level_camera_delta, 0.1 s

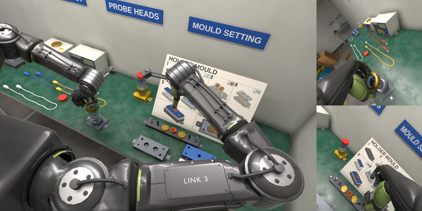R 76 513 505, 0 100 0, 26 0 97, 28, tips 16 17 106, 16 76 108, 6 44 74, -10 41 66, -21 39 59. L -278 612 567, 3 100 1, 79 -2 -61, 49, tips 15 -17 124, 22 -81 126, 4 -80 125, -12 -75 122, -28 -77 109. Camera 738, 1 73 68, 100 -2 0

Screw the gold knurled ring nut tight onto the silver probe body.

R500500500500500500501i500500500m500500500r500500499l500500500 L500503499500500500485t501487498i499510499m500504499r500500500l500500500
